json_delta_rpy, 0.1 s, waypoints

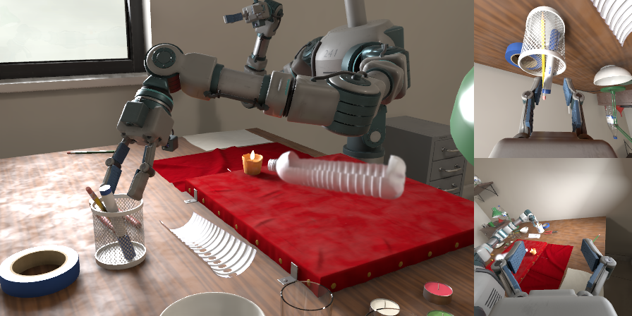R 346 -242 1133, 65 76 -7, 72 -64 -27, 96. L 658 569 870, 34 53 -78, -84 54 0, 39. Base. Camera 592 1272 1124, -15 -95 -29, -99 16 1

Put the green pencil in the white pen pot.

{"right": {"position": {"x": 0.0, "y": -0.4, "z": -0.1}, "rotation": {"roll": 0.0, "pitch": -0.1, "yaw": 0.0}}, "left": {"position": {"x": -8.9, "y": -2.6, "z": 12.6}, "rotation": {"roll": -0.3, "pitch": 0.1, "yaw": 0.5}}}
